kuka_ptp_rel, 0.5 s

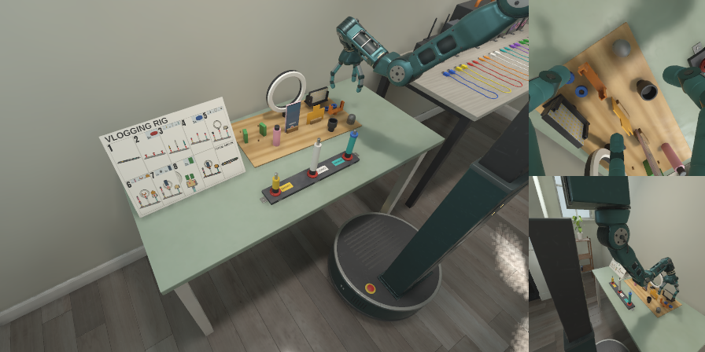R joints -7 30 77 -36 -100 -122, 525 -8 186, -19 1 -98, -43 90 9, 110, tips 0 -64 153, 54 31 153, -55 32 152. Torso joints 779. Base. Camera -229 865 846, 56 -34 -76, -51 -86 0

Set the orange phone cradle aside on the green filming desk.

PTP_REL {A1 -0.02, A2 -0.01, A3 0.30, A4 -0.04, A5 -0.23, A6 -0.15}
GRIP(109.6)
SET_torso({t1 -44.4})
